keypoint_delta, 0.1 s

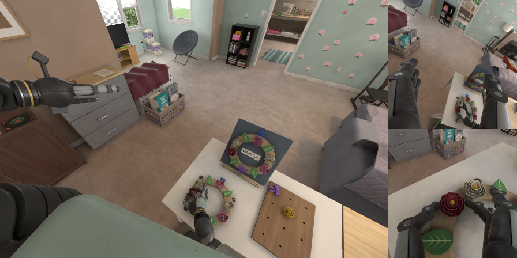R -2 826 263, -19 60 78, 94 -11 32, 49, tips 0 -34 144, 23 78 145, 0 32 146, -23 77 145. L -303 245 394, 50 43 76, 86 -34 -37, 126, tips 0 76 145, 23 -74 147, 0 -74 147, -23 -74 147. Base. Camera 861, 0 73 68, 100 0 0

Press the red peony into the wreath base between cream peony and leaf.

R499497500497500498505499501t500497500i500505497m500503500r500504498 L500500500 B500500500
